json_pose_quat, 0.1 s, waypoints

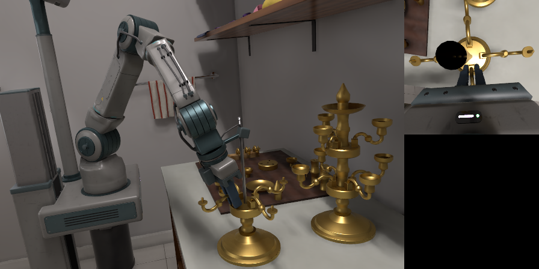R 400 -394 138, 32 6 -95, 20 -98 1, 13. Base. Camera 209 -1083 479, 18 96 -23, 97 -21 -10
{"arm": {"position": [0.400, -0.394, 0.138], "rotation": [0.012, -0.981, -0.099, -0.164], "gripper": 0.013}, "base": [0.000, 0.000, 0.000]}

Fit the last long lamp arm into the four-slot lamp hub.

{"arm": {"position": [0.398, -0.391, 0.138], "rotation": [0.006, -0.984, -0.065, -0.165], "gripper": 0.000}, "base": [0.000, 0.000, -0.001]}
